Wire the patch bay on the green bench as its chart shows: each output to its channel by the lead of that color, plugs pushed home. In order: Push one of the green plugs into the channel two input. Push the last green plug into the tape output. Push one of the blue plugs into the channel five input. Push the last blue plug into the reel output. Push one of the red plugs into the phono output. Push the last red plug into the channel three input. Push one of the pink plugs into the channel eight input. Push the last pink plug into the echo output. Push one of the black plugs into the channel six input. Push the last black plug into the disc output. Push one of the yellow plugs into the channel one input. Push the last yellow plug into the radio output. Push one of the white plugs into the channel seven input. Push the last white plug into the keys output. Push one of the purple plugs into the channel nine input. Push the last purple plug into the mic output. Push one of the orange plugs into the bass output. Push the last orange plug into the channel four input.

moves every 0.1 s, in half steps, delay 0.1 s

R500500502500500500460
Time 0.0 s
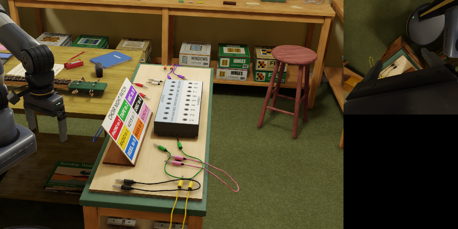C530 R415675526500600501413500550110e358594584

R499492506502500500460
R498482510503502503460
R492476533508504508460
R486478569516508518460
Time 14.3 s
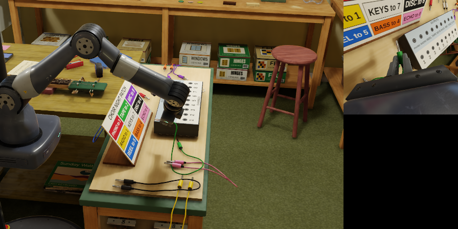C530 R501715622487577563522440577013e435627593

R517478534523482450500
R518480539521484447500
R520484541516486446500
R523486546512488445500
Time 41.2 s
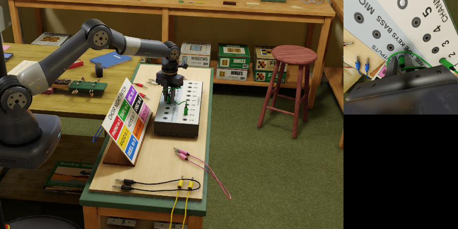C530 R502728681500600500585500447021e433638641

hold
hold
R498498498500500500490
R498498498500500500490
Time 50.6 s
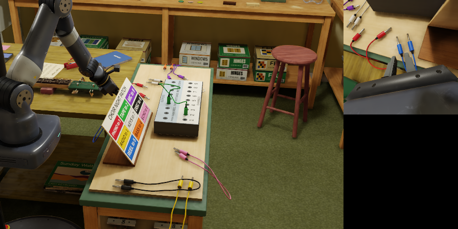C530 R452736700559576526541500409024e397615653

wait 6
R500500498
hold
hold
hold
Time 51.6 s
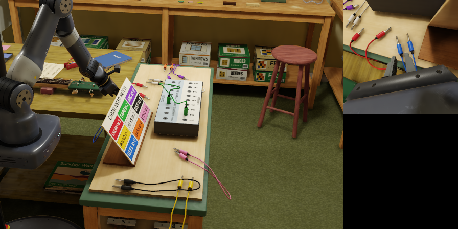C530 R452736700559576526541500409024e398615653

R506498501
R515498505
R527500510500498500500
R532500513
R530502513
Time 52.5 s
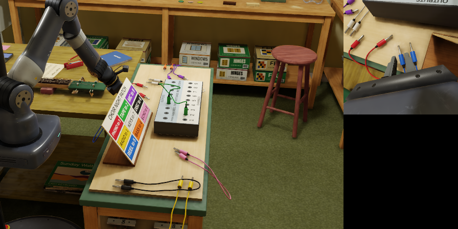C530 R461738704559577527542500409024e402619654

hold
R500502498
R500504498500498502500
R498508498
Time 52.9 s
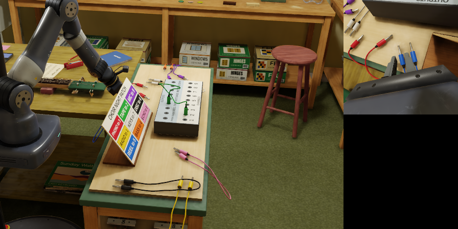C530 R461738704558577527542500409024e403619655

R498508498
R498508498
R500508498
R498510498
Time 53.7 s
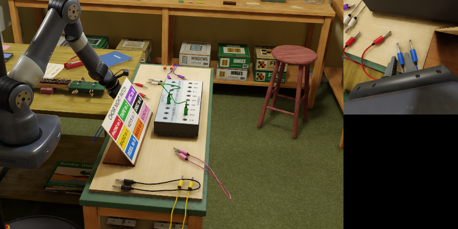C530 R460742704558577527543500410024e404622656

hold
R500502500
R500504500
R498506498
R498506498
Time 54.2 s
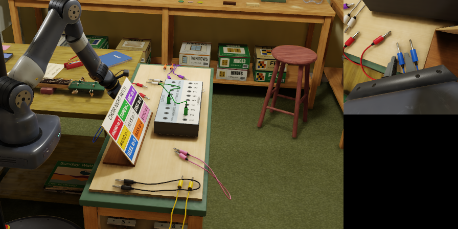C530 R461743704558577527542500409024e404622657

R498506498
hold
hold
hold
R500498498500500500476
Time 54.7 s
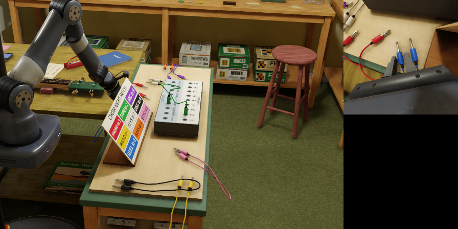C530 R460744704558577527542500409024e405623657

hold
hold
hold
hold
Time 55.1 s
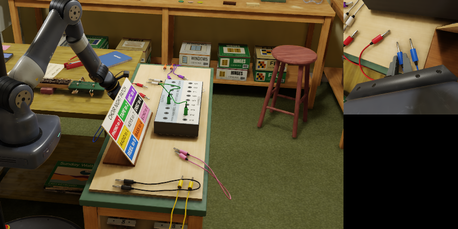C530 R461744704558577527542500409013e405623657

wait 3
R498486498
R498470500502502498500
R496444499502504498500
R494416499505508497500
R490392500507518495500
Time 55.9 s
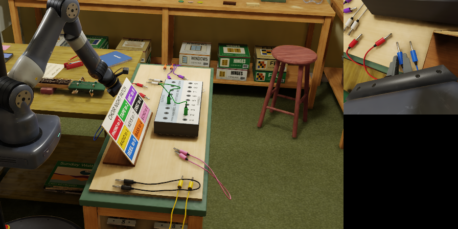C530 R460738704559576527541500409013e402619654

R484378501512528492500
R477374501519538488500
R475382501526546485500
R475400501528550485500
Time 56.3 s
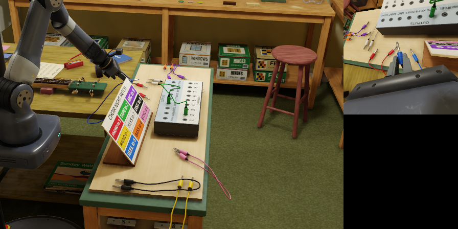C530 R456710704570569520518510402013e386604643

R476416499530552486500
R477426501532550484500
R480436500532548484500
R482444500534548485500
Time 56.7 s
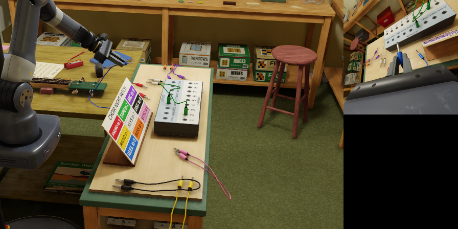C530 R451692705581558506484532407013e379602642

R482450498536548485500
R486456497536546485500
R488458497538546484500
R490464498538544484500
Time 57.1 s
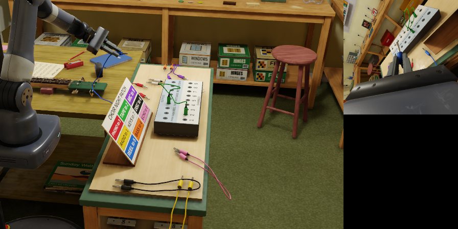C530 R447681704587549490459558430013e377603645

R493468496538544484500
R495470495541542482500
R499474494541542482500
R506478493541540482500
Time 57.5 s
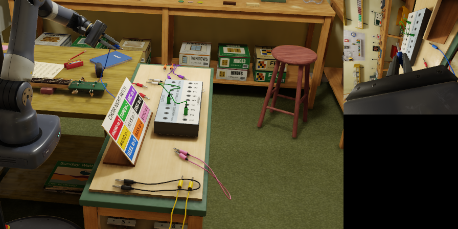C530 R445674704587543475451580466013e376606649

R510482492543538482500
R514484491543538482500
R518486492545538483500
R524490491545536481500
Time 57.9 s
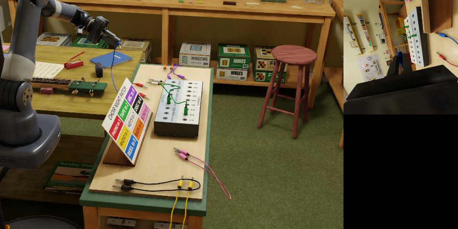C530 R448671703583542463458590508013e379608652

R529492488545536481500
R535498487545534481500
R539502488547534481500
R548506486549534480500
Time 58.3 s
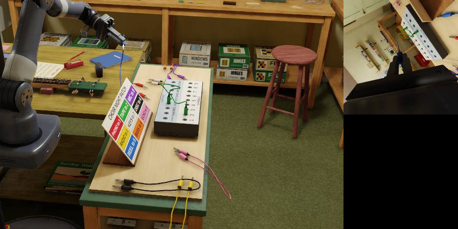C530 R455670701578544456479585548013e384610654

R554510485549532480500
R563516485549530482500
R569520482549530482500
R580528480549530480500
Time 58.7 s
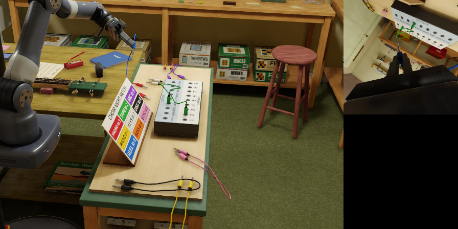C530 R468673698573550454505563578013e391613654

R590536480551528480500
R603546479549524482500
R607552478544522485500
R611560479539518488500
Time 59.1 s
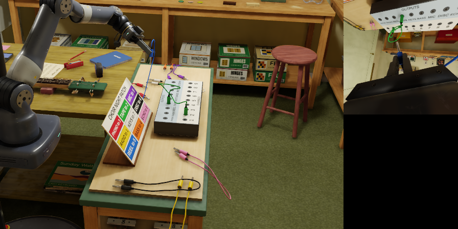C530 R488682694571556459530529591013e403619654

R606564482531514490500
R600570482524510491500
R596576484520508492500
R576574488513504495500
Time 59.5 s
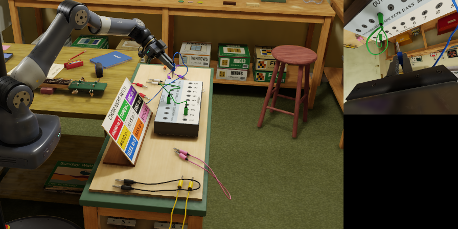C530 R509695691571560463541508591013e414628655

R557570492507502497500
R536560493502500498500
R517546496
R504524499
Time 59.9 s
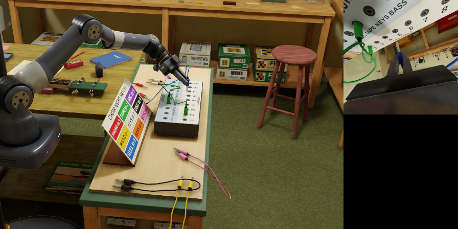C530 R523712689571561465544500590013e424642657

R500512500
hold
hold
hold
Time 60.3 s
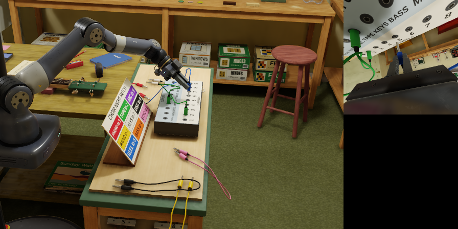C530 R524714689572561465543500590013e425643657

hold
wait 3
R497498497
hold
hold
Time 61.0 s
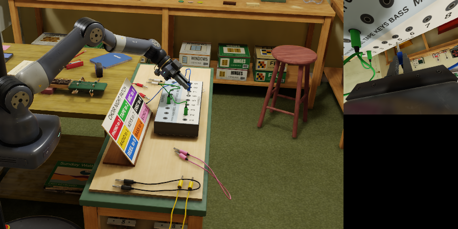C530 R524714689572561465543501590013e425643657

hold
R497502497502500500500
R495508497504500499500
R495510497
R496510499
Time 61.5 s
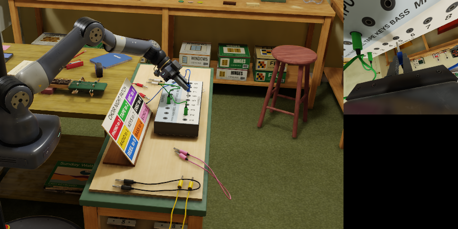C530 R523716688572561466543499590013e425643657

R496508499
R497506497
R498506498
R498508498
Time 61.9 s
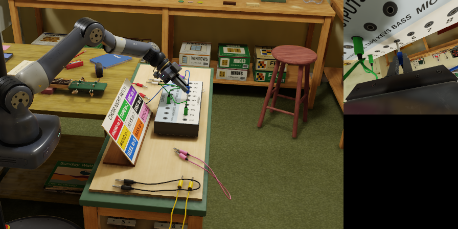C530 R523718689572561466543499590013e425644657

R498508498
R498506498502500500500
R496506499
R496504499
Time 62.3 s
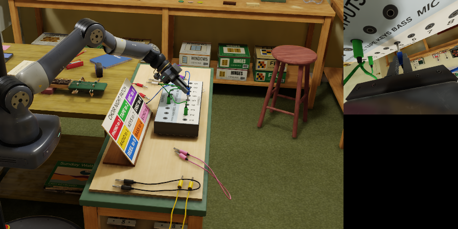C530 R523720688572561467543498590013e425644657

hold
hold
R496508499
R496516499
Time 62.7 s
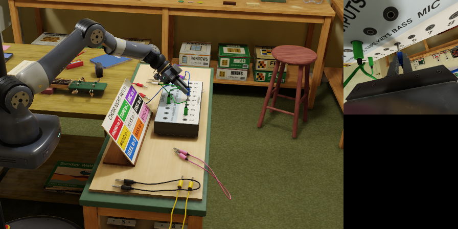C530 R523721689572561467543498590014e426645657

R498522498
R498526498
R498532498
R498540498
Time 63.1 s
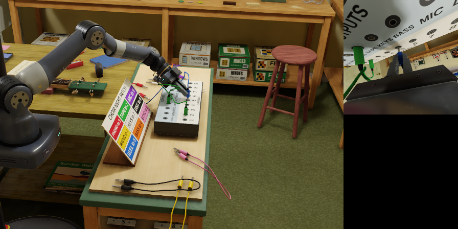C530 R523723689573560466544498590013e426647658

R498550498
R498558498
R497558497
R497544497
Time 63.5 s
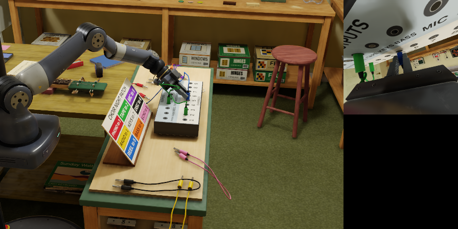C530 R523727689573559466544498590014e427649659

hold
hold
hold
hold
